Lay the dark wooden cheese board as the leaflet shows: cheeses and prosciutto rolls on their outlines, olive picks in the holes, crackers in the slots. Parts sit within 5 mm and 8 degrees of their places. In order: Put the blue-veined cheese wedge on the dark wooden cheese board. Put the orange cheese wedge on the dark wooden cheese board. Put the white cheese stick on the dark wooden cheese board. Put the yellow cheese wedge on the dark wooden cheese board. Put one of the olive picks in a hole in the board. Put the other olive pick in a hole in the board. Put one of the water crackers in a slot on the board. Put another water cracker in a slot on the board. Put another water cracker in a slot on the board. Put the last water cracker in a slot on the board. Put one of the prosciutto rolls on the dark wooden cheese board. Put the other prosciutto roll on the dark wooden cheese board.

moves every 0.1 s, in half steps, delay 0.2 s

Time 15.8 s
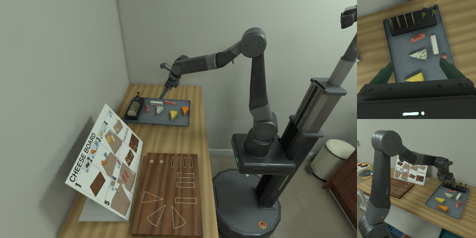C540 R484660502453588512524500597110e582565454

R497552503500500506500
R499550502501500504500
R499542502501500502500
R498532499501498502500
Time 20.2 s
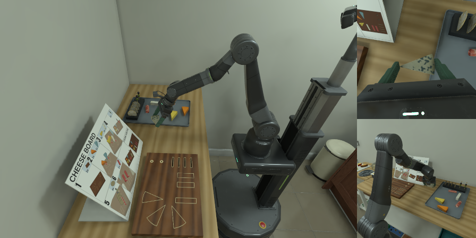C540 R475678455450585484468499595083e573568444

R506488385498464501500
R506490385498464501500
R508490385500464500500
R508490385500464500500
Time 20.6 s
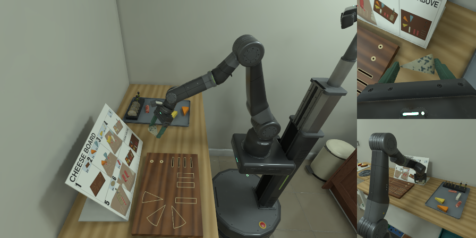C540 R475676429456585471444499583083e574568437

R507492387498464499500
R507492387498464499500
R507492387500464500500
R507492387500464500500
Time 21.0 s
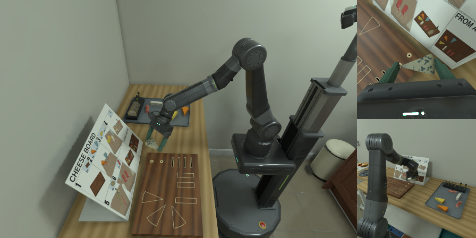C540 R477675404466585460424500565083e572569429

R507492387498464499500
R507492389498464499500
R509492390499466502500
R509492390499466502500
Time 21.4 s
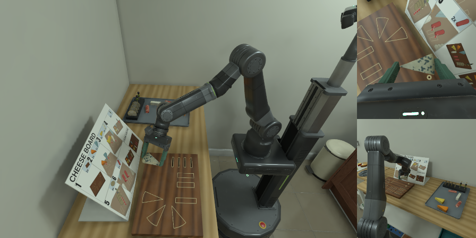C540 R478674382477585453410500544083e569572423

R509496394498466499500
R506506412498470499500
R506518433498478499500
R505528464498488499500
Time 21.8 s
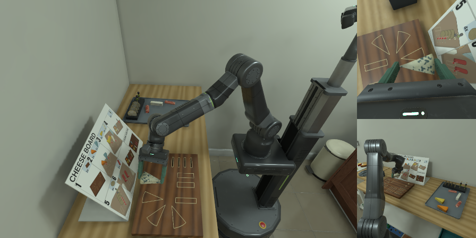C540 R479673358490585449402500520083e565577413

R504532489
R502518501499500502500
R501504502
hold
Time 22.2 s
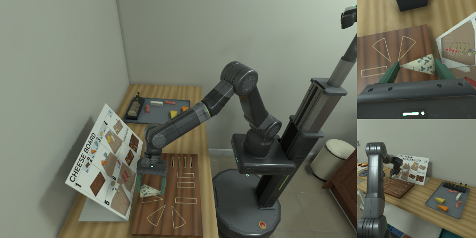C540 R480680351494585448401500512083e560582407

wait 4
R501496504
hold
hold
hold
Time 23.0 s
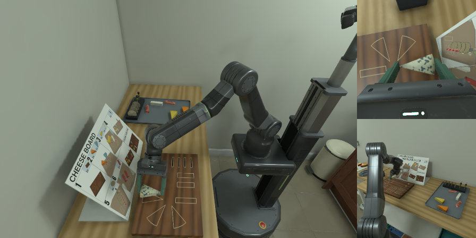C540 R479680351493585448401500512083e560582408

R506510502
R508524500500498500500
R508528500
R506526502
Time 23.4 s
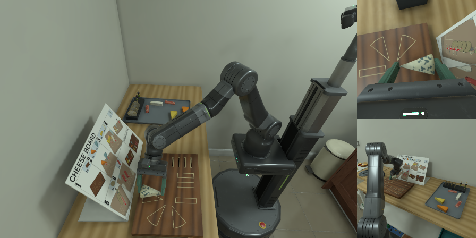C540 R480681351493585448401500512083e560582407

R504524501
R502522501500500500516
R501512502
hold
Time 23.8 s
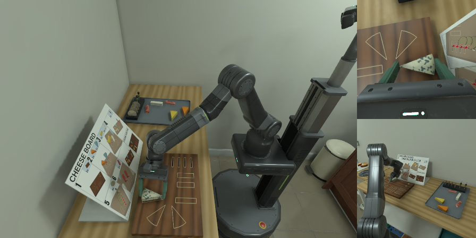C540 R481688351494585448401500511083e557585406

hold
hold
hold
hold
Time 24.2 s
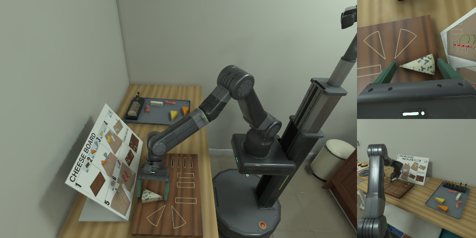C540 R480689351494585448401500511099e557585406

hold
R502478515
R503458530
R509444547500504500500
R515444561500508500508
R522454584500518500500
R530474606500528500500
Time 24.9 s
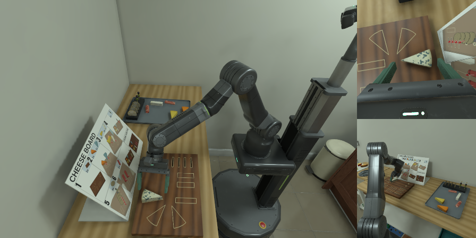C540 R481680359493585448401500513099e563578412

R538486616500534500500
R541490619502538501500
R540492621502538499500
R540492621501538498500
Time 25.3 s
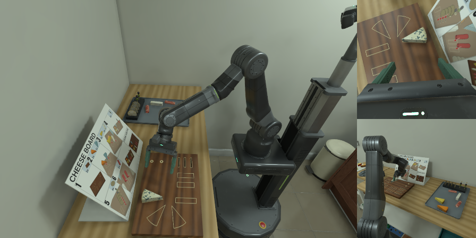C540 R488675382481585451406500535107e576568425

R538494622500538500500
R540494623502536501500
R542496624502536499500
R542496622502538499500
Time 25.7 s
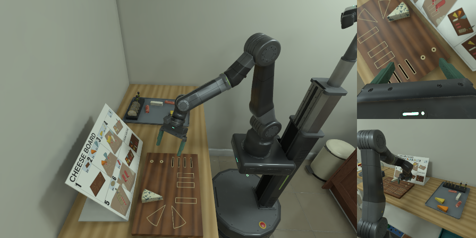C540 R497673408468585458420500560107e588562434

R540496623502538499500
R540498623502538499500
R540498623502538499500
R542500624501538498500
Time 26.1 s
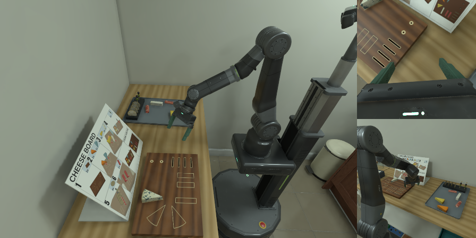C540 R506672435459585469440500580107e599559441

R542500624500538500500
R539500625502538501500
R541502626502538499500
R542502624502538499500
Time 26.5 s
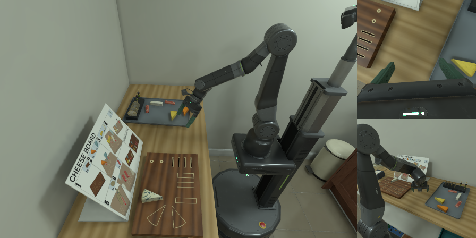C540 R515672462451585481465500594107e606558445

R542502624502538499500
R538504621501538498500
R529512605501532498500
R517520582502524499500
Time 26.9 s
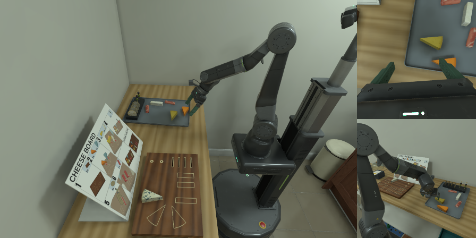C540 R524673489449586496493500600107e606558449

R499528550502516499500
R487532523
R488522507
hold
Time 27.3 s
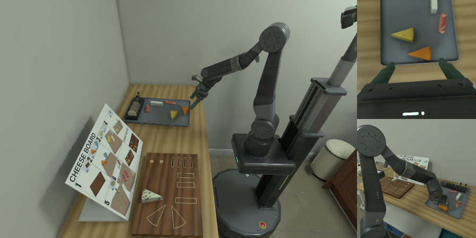C540 R527677503449586504508500600107e602559454

hold
hold
hold
hold
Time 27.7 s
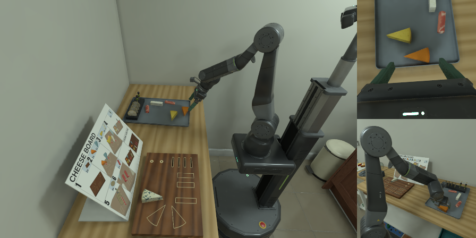C540 R526680504450586505509500600107e599560456

R501500496
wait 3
R494512500500502500500
R485526502500504500500
R480534502500504500500
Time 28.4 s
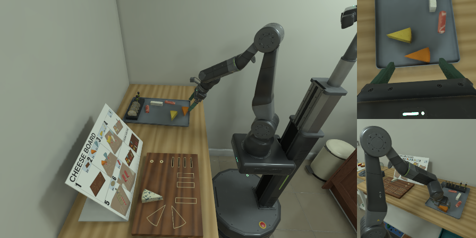C540 R526680504450586505509500600107e598560456

R481536500
R481534500
R481532500
R485528502
